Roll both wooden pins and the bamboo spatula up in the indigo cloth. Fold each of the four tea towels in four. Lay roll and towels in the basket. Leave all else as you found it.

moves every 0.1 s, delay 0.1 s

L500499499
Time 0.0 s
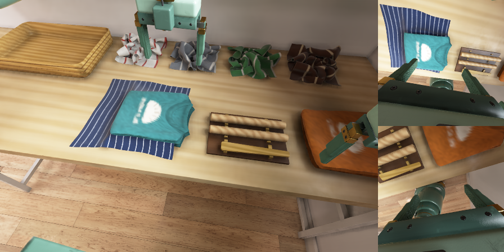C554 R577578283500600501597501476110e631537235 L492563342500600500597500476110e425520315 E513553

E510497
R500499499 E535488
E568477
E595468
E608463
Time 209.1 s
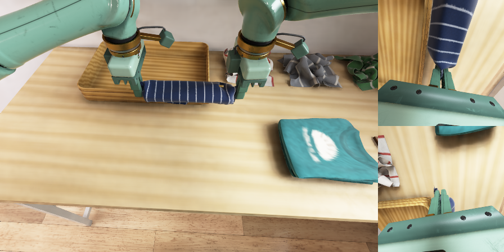C555 R532586333501600505503505400004e588510289 L469585336500600505492505400005e406545300 E503554

B501502500
hold
B501501500
hold
hold
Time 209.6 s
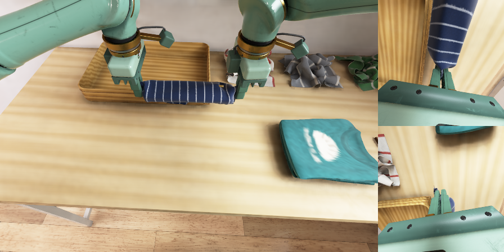C555 R532586333501600505503505400004e588510289 L469585336500600505492505400005e406545300 E503554

hold
B500501500
hold
B501501500
B501502500
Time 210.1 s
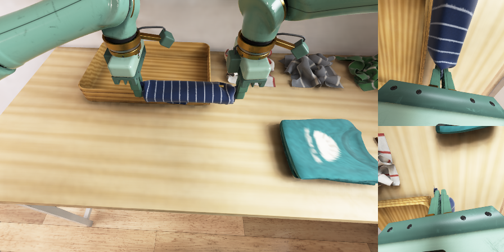C555 R532586333501600505503505400004e588510289 L469585336500600505492505400005e406545300 E503554

B501502500
B502502500
B502503500
B502503500
B502503500
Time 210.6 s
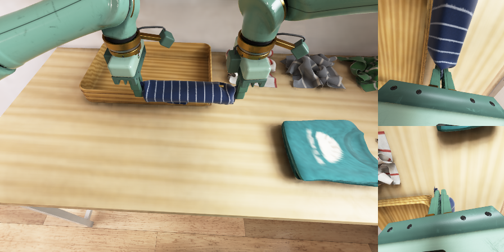C555 R532586333501600505503505400004e588510289 L469585336500600505492505400005e406545300 E503554

B502504500
B502504500
B502504500
B502504500
B502504500
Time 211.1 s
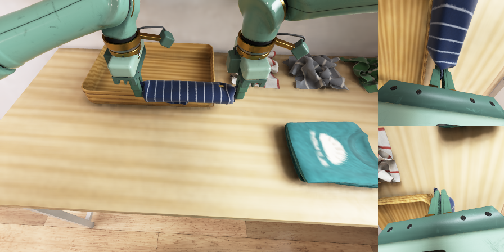C555 R532586333501600505503505400004e588510289 L469585336500600505492505400005e406545300 E503554

B503504500
B503505500
B503505500
B503504500
B502504500
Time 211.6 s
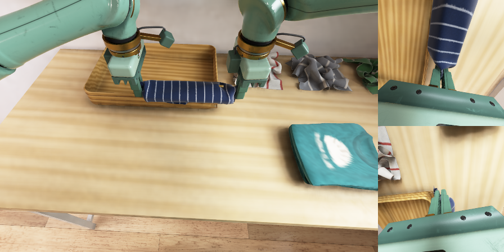C555 R532586333501600505503505400004e588510289 L469585336500600505492505400005e406545300 E503554

B502505500
B503505500
B503504500
B502504500
B502504500
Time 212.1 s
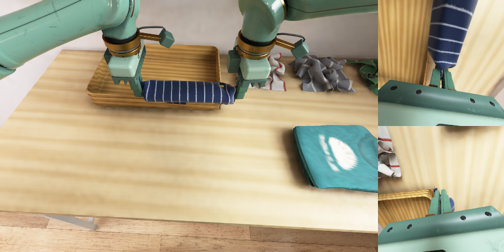C555 R532586333501600505503505400004e588510289 L469585336500600505492505400005e406545300 E503554

B502504500
B502504500
B502504500
B502503500
B502503500
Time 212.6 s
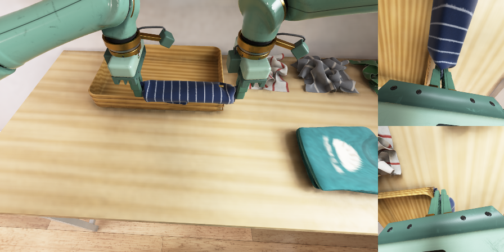C555 R532586333501600505503505400004e588510289 L469585336500600505492505400005e406545300 E503554

B502503500
hold
B501502500
hold
B501501500
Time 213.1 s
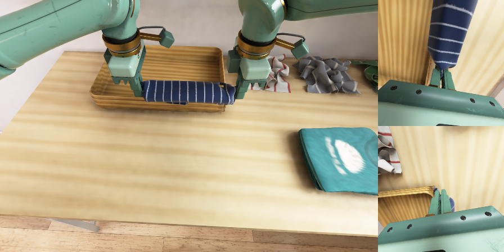C555 R532586333501600505503505400004e588510289 L469585336500600505492505400005e406545300 E503554

hold
hold
B500501500
hold
hold
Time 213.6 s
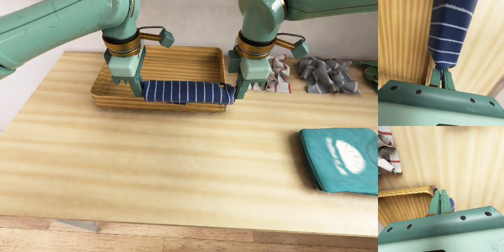C555 R532586333501600505503505400004e588510289 L469585336500600505492505400005e406545300 E503554

B501501500
hold
B501502500
hold
B502502500
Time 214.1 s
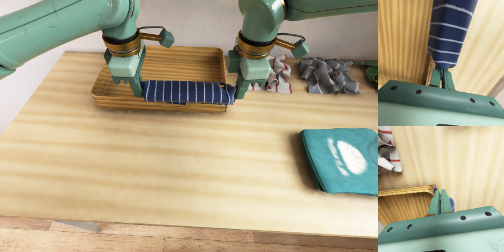C555 R532586333501600505503505400004e588510289 L469585336500600505492505400005e406545300 E503554

B502503500
B502503500
B502503500
B502504500
B502504500
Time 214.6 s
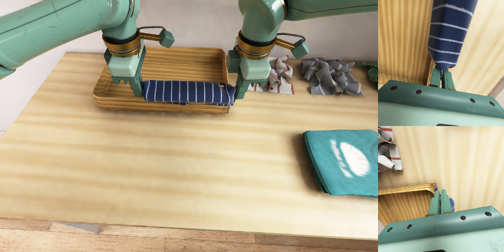C555 R532586333501600505503505400004e588510289 L469585336500600505492505400005e406545300 E503554

B502504500
B502504500
B503504500
B503504500
B503505500
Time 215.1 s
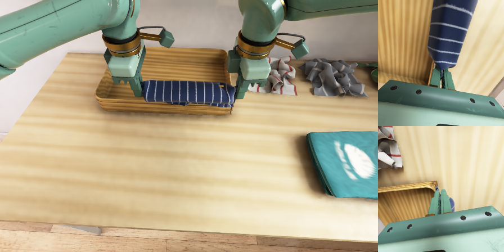C555 R532586333501600505503505400004e588510289 L469585336500600505492505400005e406545300 E503554

B503505500
B502505500
B502504500
B503504500
B503505500
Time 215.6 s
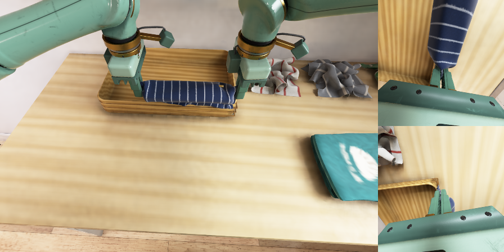C555 R532586333501600505503505400004e588510289 L469585336500600505492505400005e406545300 E503554

B502505500
B502504500
B503504500
B503504500
B502503500
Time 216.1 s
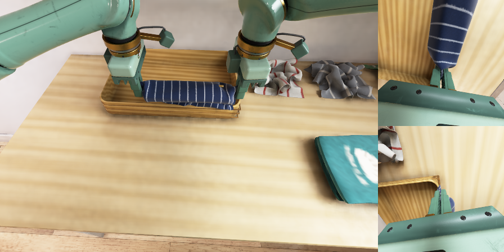C555 R532586333501600505503505400004e588510289 L469585336500600505492505400005e406545300 E503554

B502503500
B502503500
B501503500
B501503500
B501502500
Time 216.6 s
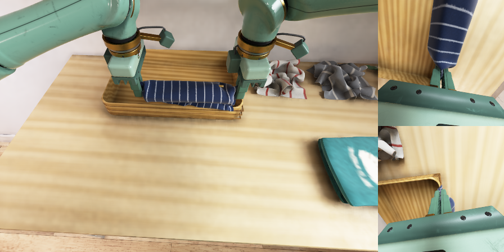C555 R532586333501600505503505400004e588510289 L469585336500600505492505400005e406545300 E503554

B501502500
hold
B501501500
hold
hold
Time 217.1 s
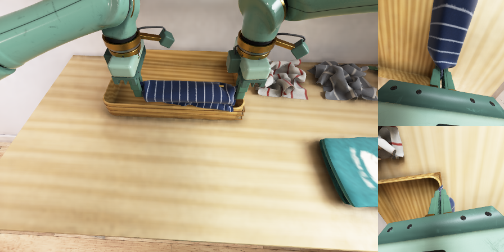C555 R532586333501600505503505400004e588510289 L469585336500600505492505400005e406545300 E503554

hold
B500501500
hold
B501501500
B502502500
hold
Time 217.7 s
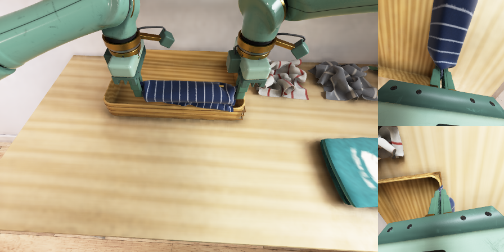C555 R532586333501600505503505400004e588510289 L469585336500600505492505400005e406545300 E503554

B501502500
B502503500
B502503500
B502503500
B502504500
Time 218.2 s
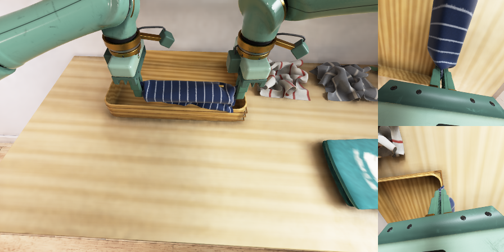C555 R532586333501600505503505400004e588510289 L469585336500600505492505400005e406545300 E503554

B502504500
B502504500
B502504500
B503504500
B503505500
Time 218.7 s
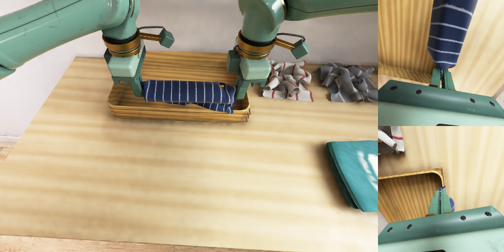C555 R532586333501600505503505400004e588510289 L469585336500600505492505400005e406545300 E503554

B502505500
B502504500
B503504500
B503505500
B503505500
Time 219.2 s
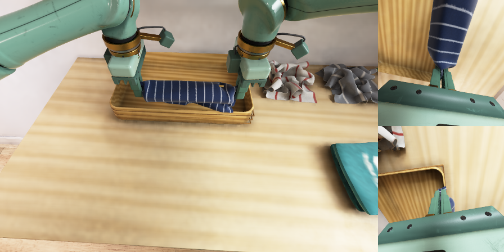C555 R532586333501600505503505400004e588510289 L469585336500600505492505400005e406545300 E503554

B503504500
B502504500
B502504500
B502504500
B502504500
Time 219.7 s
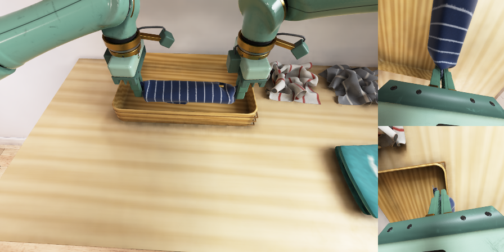C555 R532586333501600505503505400004e588510289 L469585336500600505492505400005e406545300 E503554

B502503500
B502503500
B502503500
hold
B501502500
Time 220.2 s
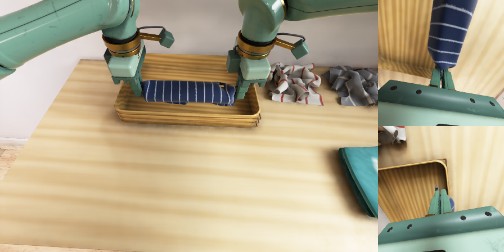C555 R532586333501600505503505400004e588510289 L469585336500600505492505400005e406545300 E503554

hold
B501501500
hold
hold
hold
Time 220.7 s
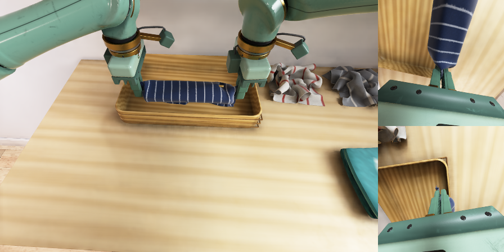C555 R532586333501600505503505400004e588510289 L469585336500600505492505400005e406545300 E503554

hold
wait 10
R500501512503500500500 L500501512503500500500
R501503525505500500500 L500503525505500500500
R501505529506500500500 L500505530506500499500
R501506529507500500500 L500506529507500499500
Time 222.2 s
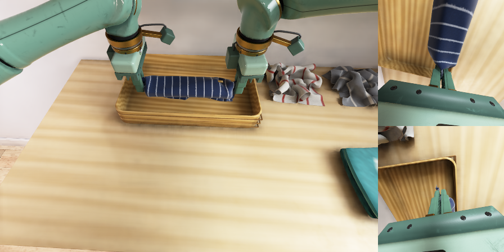C555 R532587340501600509503509400004e586511290 L470586343500600509492509401005e408546301 E503554

R501506528507500500500 L500507527507500500500
R501507526507500500500 L501508527507500500500
R501509526507500500500 L501510527507500500500
R501511526506500500500 L501512526506500500500
R501513526506500500500 L501514526506500500500
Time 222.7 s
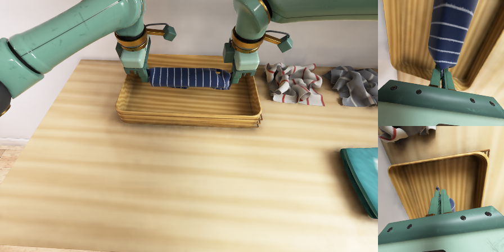C555 R533592355502598521503521402003e582517293 L470591358501598520492520402005e413552302 E503554

R501515525506500500500 L501516525507500499500
R501515523506500500500 L501516522507500499500
R501514521506500500500 L500515520506500500500
R501512518505500500500 L501512518505500500500
R501511516504500500500 L501511516504500500500
